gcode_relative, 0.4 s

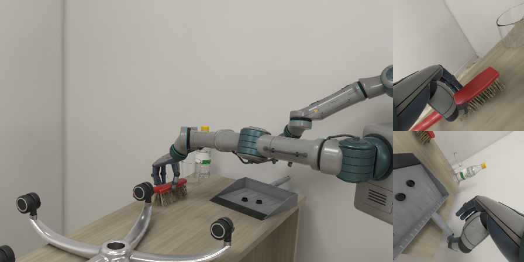R 640 -56 141, 9 -39 -92, 96 28 -3, 50, tips 15 14 122, 21 80 123, 4 80 123, -12 80 119, -28 82 106. L 770 363 67, 0 -1 -100, -94 -35 1, 31, tips 15 -19 122, 21 -65 123, 4 -64 122, -13 -64 120, -28 -62 108. Camera -842 1262 706, 82 -52 -23, -52 -85 5

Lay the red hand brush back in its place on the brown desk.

T2 G91 G1 X3.8 Y5.7 Z-5.5 A0.2 B0.0 C4.2 S16.0
T2 M100 (thumb) -0.2 1.1 0.5
T2 M100 (index) 0.3 -1.3 0.1
